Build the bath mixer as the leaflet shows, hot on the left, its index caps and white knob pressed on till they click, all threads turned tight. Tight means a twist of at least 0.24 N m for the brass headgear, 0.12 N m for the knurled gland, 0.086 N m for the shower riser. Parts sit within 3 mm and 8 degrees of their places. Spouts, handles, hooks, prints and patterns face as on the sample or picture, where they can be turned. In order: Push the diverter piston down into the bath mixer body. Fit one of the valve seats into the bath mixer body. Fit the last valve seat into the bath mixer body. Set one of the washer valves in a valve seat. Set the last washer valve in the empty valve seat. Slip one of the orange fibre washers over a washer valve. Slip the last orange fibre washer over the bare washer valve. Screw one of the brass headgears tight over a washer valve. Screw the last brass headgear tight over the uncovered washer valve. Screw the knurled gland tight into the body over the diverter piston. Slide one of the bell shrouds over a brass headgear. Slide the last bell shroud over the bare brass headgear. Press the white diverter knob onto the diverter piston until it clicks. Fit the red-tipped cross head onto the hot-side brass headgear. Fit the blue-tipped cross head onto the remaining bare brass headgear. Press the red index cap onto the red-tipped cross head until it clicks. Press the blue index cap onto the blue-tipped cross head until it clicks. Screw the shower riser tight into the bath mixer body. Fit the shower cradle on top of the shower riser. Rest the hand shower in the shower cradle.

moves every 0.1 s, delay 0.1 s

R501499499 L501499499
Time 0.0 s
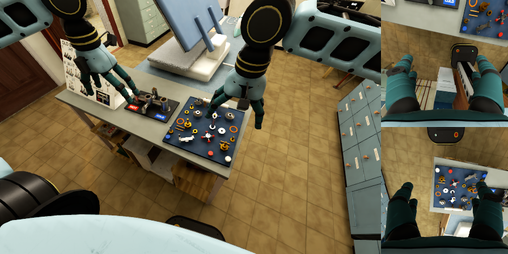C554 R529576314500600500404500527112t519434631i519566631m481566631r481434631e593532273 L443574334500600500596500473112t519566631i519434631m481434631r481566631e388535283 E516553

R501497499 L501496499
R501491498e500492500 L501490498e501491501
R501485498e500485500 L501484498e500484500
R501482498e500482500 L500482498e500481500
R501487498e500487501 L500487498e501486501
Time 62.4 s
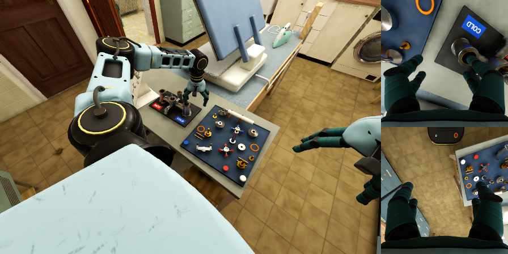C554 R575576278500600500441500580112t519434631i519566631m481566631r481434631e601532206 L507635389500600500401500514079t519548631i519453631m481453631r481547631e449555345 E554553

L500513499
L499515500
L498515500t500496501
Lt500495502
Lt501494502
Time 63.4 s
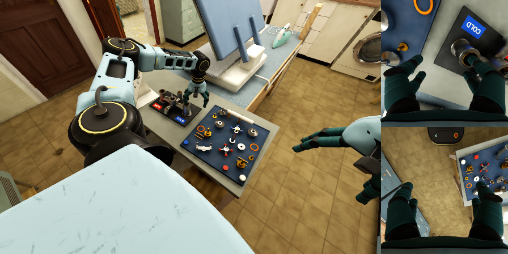C554 R576576278500600500441500580112t519434631i519566631m481566631r481434631e601532207 L507637390496600500401496514081t519549631i519453631m481453631r481547631e452556346 E554553

L498502500t500492502
L498498500t500491502
L499496499
Lt500493501
Lt500494500
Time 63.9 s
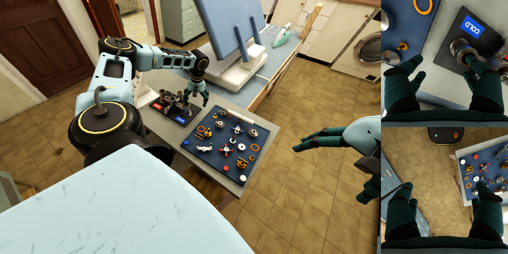C554 R576576278500600500441500580112t519434631i519566631m481566631r481434631e601531206 L506636389498600499401499514077t519546633i519453631m481453631r481547631e450556344 E554553

L501498498
Lt500495499
hold
Lt500498499
Lt500504499
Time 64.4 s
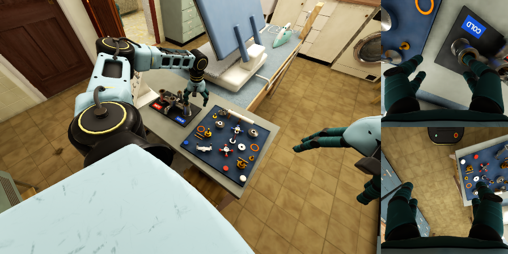C554 R576576278500600500441500580112t519434631i519566631m481566631r481434631e601531206 L506636389500600500401500514073t519541632i519453631m481453631r481547631e449555344 E554553

L500498499t500505499
L500494499t500505500
L501491498
L501489498
L502490498
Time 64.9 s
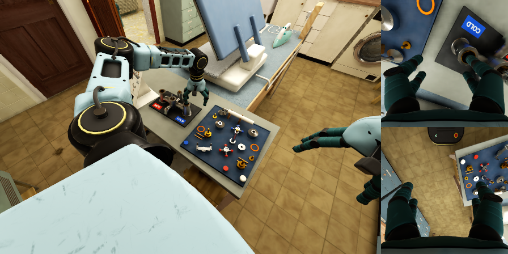C554 R575576278500600500441500580112t519434631i519566631m481566631r481434631e601531206 L507634388500600500401500514078t519547631i519453631m481453631r481547631e448555344 E554553

hold
hold
L500498499
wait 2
L499502499
L499505499
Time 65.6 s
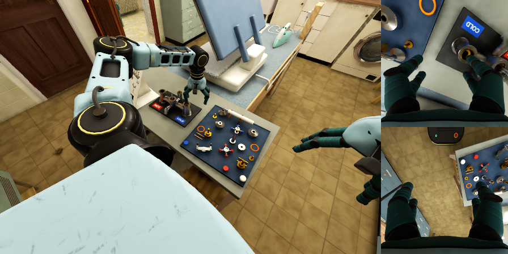C554 R575576278500600500441500580112t519434631i519566631m481566631r481434631e601531206 L507632389500600500401500514079t519547631i519453631m481453631r481547631e448555344 E554553

L499508499
L499509499
L499509499
L499509499
L499508499
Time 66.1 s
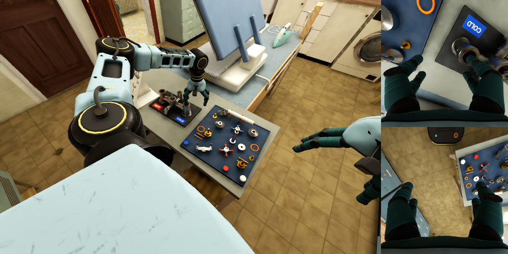C554 R575576278500600500441500580112t519434631i519566631m481566631r481434631e601531206 L507636389500600500401500514079t519547631i519453631m481453631r481547631e449556344 E554553

L499509500
L498511500
L498514501t500501500
L497516501
L496517502
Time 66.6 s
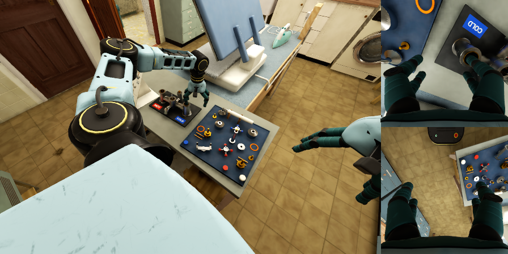C554 R575576278500600500441500580112t519434631i519566631m481566631r481434631e600532207 L507637390498600500401499514078t519547631i519453631m481453631r481547631e451556346 E554553

L496517501
hold
Lt500498502
L497510501
hold
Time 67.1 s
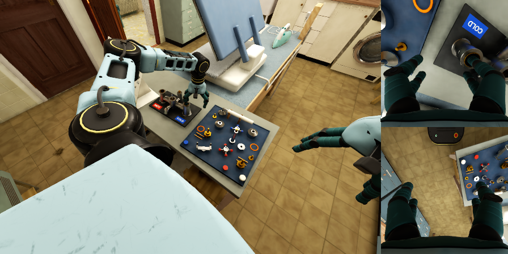C554 R576576278500600500441500580112t519434631i519566631m481566631r481434631e600532208 L507639390497600500401497513080t519548630i519453631m481453631r481547631e452557347 E554553

hold
L498505500t500497502
L498498499
L499492499
L499487499
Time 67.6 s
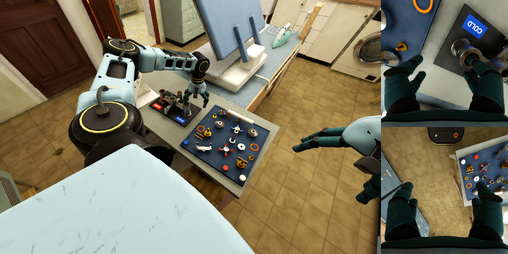C554 R576576278500600500441500580112t519434631i519566631m481566631r481434631e600532207 L507638390497600499401497513079t519547632i519453631m481453631r481547631e452557346 E554553

L500482498
L500480497t500501499
L500485497
hold
L500498499
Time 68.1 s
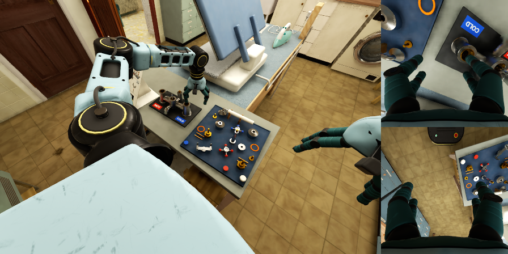C554 R575576278500600500441500580112t519434631i519566631m481566631r481434631e601531206 L507632389500600500401500514078t519547632i519453631m481453631r481547631e448555344 E554553

hold
hold
hold
hold
L500503498
L500507499e505498502
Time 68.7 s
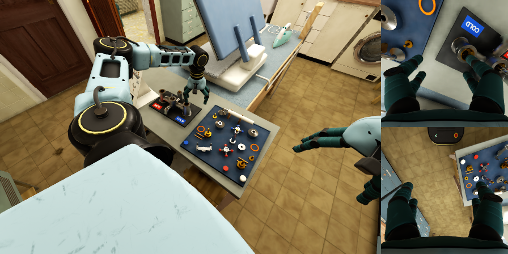C554 R575576278500600500441500580112t519434631i519566631m481566631r481434631e601531206 L507632389500600500401500514078t519547631i519453631m481453631r481547631e448555344 E554553

L500510499
L501510498
L502508496
L504506495
L507503493
